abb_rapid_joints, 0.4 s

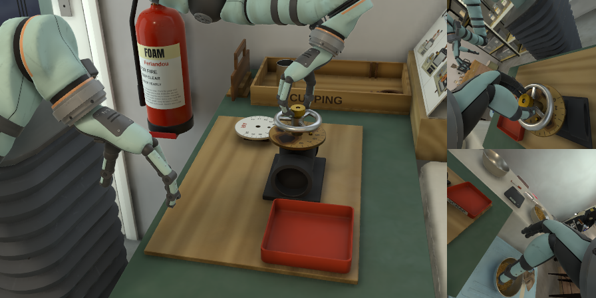R joints 31 32 -20 131 76 -139 97, 427 -178 236, 0 0 -100, 100 0 0, 81, tips 13 -10 103, 18 89 104, 3 90 105. L joints 59 31 -24 50 135 -141 -50, 527 224 175, 0 0 -100, 58 82 1, 31, tips 13 -17 105, 17 -62 105, 3 -61 105. Torso joints 312. Base. Camera 742 -618 599, -35 79 -51, 92 38 -5
T_ROB_R: MoveAbsJ [30.8,32.3,-20.3,131.1,76.5,-139.1,97.0], vmax, fine, tool0;
T_ROB_R: g_MoveTo 80.6;
T_ROB_R: Set_thumb [12.6,-10.3,103.3];
T_ROB_R: Set_index [17.8,89.0,104.3];
T_ROB_R: Set_middle [3.4,89.6,105.3];
T_ROB_L: MoveAbsJ [59.0,31.3,-23.9,49.8,135.2,-140.9,-50.1], vmax, fine, tool0;
T_ROB_L: g_MoveTo 31.4;
T_ROB_L: Set_thumb [13.0,-17.3,104.5];
T_ROB_L: Set_index [17.3,-61.5,105.5];
T_ROB_L: Set_middle [3.4,-61.1,105.3];
Set_torso [312.0];
Set_base [0.0,0.0,0.0];

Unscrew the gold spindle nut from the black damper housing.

T_ROB_R: MoveAbsJ [30.9,32.3,-20.3,131.1,76.5,-139.2,97.1], vmax, fine, tool0;
T_ROB_L: MoveAbsJ [57.2,32.1,-22.7,52.9,132.9,-137.0,-47.7], vmax, fine, tool0;
T_ROB_L: g_MoveTo 9.0;
T_ROB_L: Set_thumb [13.0,-23.6,104.5];
T_ROB_L: Set_index [17.3,-54.3,105.5];
T_ROB_L: Set_middle [3.4,-54.7,105.3];
